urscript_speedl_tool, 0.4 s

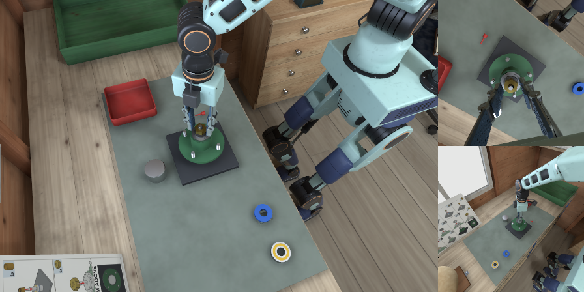R -31 598 430, 0 100 0, 94 0 -34, 38. Base. Camera 748, 2 85 52, 100 -3 0

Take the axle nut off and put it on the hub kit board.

speedl(in_tool([-0.002, -0.001, -0.001, 0.00, 0.00, 0.69]), a=5)
rq_move(184)
set_base([0.000, 0.000, 0.000])
